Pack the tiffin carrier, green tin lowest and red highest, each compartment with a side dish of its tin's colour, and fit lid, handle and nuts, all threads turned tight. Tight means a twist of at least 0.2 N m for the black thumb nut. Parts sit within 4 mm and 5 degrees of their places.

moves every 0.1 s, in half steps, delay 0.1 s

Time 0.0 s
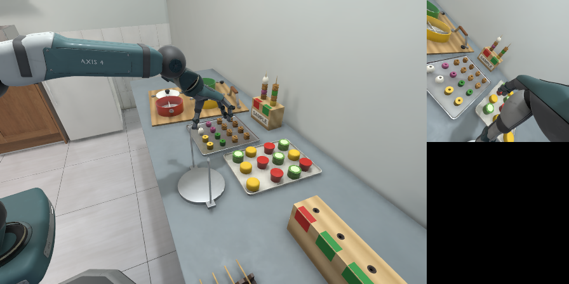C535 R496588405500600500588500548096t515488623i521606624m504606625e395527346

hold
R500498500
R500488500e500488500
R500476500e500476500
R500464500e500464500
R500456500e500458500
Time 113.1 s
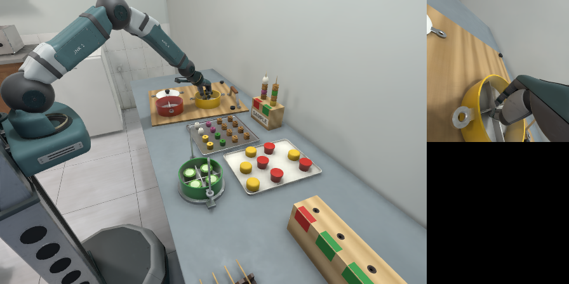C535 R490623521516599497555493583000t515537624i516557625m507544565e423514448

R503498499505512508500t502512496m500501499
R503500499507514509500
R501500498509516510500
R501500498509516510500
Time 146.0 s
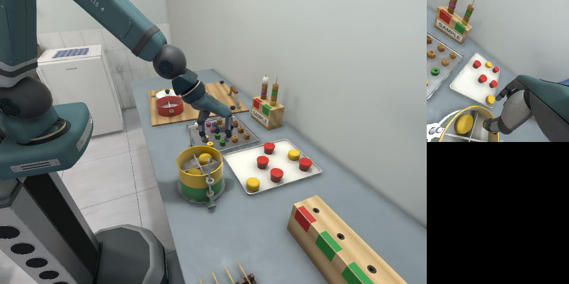C535 R499588378494600492600506502030t515516624i515578626m506544574e405477384

R499500502 B499500483
hold
R501500503
hold
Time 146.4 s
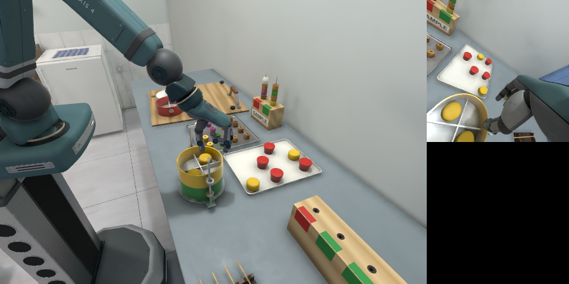C535 R498588369494600493600506496030t515516624i515578626m506544574e405477381

hold
hold
R514506508500498500500
R532514516500496500500
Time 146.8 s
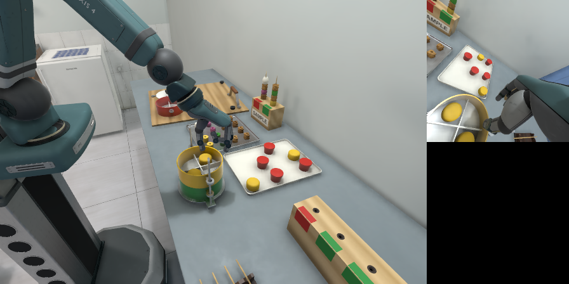C535 R498588370494600493600506496030t515516624i515578626m506544574e405477381

R559524531500492500500
R578532542500490500500
R591538549500488500500
R594540550501488498500
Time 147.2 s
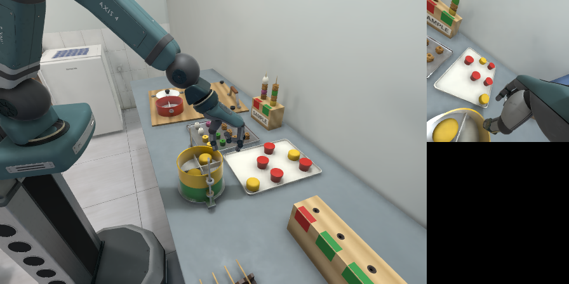C535 R509592375494599492600507501030t515516624i515578626m506544574e415482382

R595540553501488498500
R595538555501490498500
R595538553501490498500
R595538553501490498500
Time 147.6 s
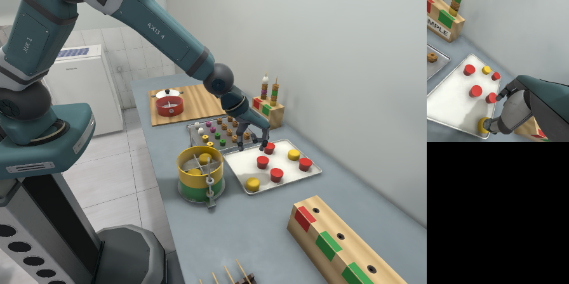C535 R529600386494599492599507509030t515516624i515578626m506544574e432494385

R596540551501492498500
R595540553501492498500
R595538553501492496500
R594536550500492496500
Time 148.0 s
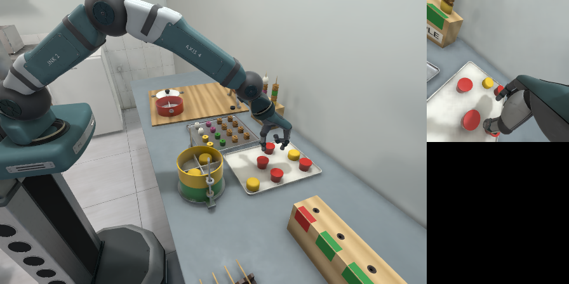C535 R549609396494599491599507515030t515516624i515578626m506544574e446512389

R584534544
R569530537501496498500
R548520527
R529510515501498498500
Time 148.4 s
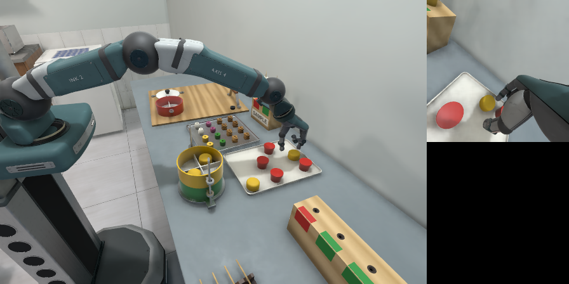C535 R566616405495599491598507519030t515516624i515578626m506544574e456535393

R514502508
R505500504
hold
hold
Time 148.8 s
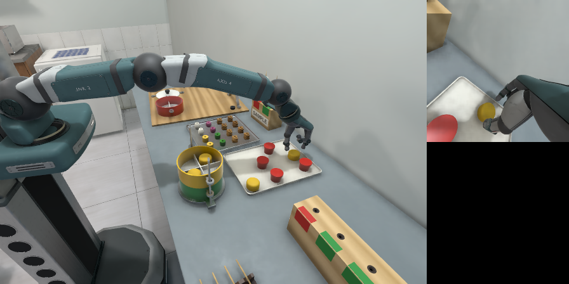C535 R570617407496600491598506520030t515516624i515578626m506544574e458544394

hold
hold
R501508498
R500514496
R500520496
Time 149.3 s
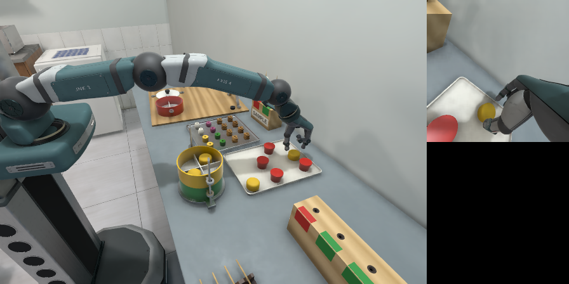C535 R570617407496600491598506520030t515516624i515578626m506544574e458544394

R500522496
R501522498
R500516500500500500500
R500508500
